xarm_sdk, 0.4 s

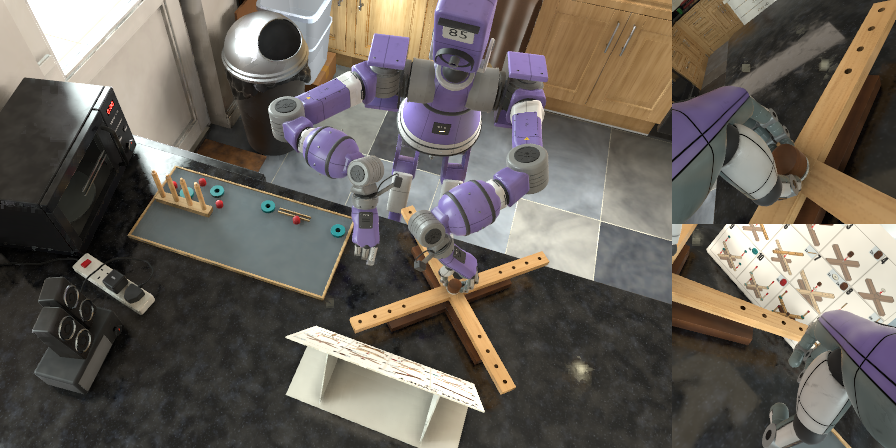R 538 -153 133, 0 0 -100, 99 17 0, 28, tips 16 18 107, 16 76 107, 6 44 74, -10 40 66. L 572 76 94, 1 -1 -100, -6 -100 1, 25, tips 15 -27 124, 23 -68 125, 5 -66 124, -10 -40 62. Base. Camera 1289 -108 1345, -56 -10 -82, -18 98 1
right.set_servo_cartesian([538.0, -153.2, 132.8, -179.9, -0.1, 99.9])
right.set_gripper_position(245)
right.move_thumb(15.9, 17.5, 106.9)
right.move_index(16.1, 76.5, 107.4)
right.move_middle(6.2, 43.9, 74.2)
right.move_ring(-10.0, 40.3, 65.9)
left.set_servo_cartesian([572.1, 75.9, 93.9, 179.4, -0.4, -3.3])
left.set_gripper_position(223)
left.move_thumb(14.7, -27.2, 123.8)
left.move_index(23.2, -68.4, 125.2)
left.move_middle(5.5, -66.3, 124.1)
left.move_ring(-10.3, -40.5, 61.6)
base.move(0.0, 0.0, 0.0)

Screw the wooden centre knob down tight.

right.set_servo_cartesian([538.2, -152.2, 132.6, -179.9, -0.1, 99.9])
right.set_gripper_position(243)
right.move_thumb(15.8, 17.4, 107.0)
right.move_middle(6.2, 43.9, 74.3)
right.move_ring(-10.0, 40.6, 65.4)
left.set_servo_cartesian([573.8, 77.3, 94.0, 179.1, -0.4, -52.1])
left.set_gripper_position(94)
left.move_thumb(16.9, -45.1, 118.5)
left.move_index(22.6, -58.4, 122.6)
left.move_middle(6.0, -59.3, 121.7)
left.move_ring(-10.3, -41.6, 57.3)
base.move(0.1, 0.0, 0.0)
